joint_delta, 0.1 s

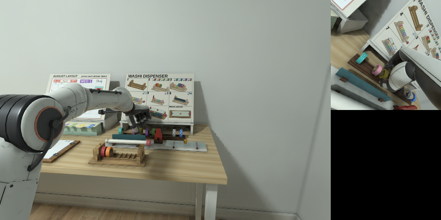R joints -2 22 78 -24 32 -2, 840 6 822, 27 -17 -95, 96 7 27, 20, tips 21 38 176, 22 98 178, 9 62 100, -14 57 90, -30 56 81. Torso joints 171. Base. Camera -17 -298 1169, 95 18 -25, 18 -98 -1

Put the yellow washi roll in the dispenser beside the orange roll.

R500499492502510492485t501513497i502485496m500500496r500500496l501501496 B500500500
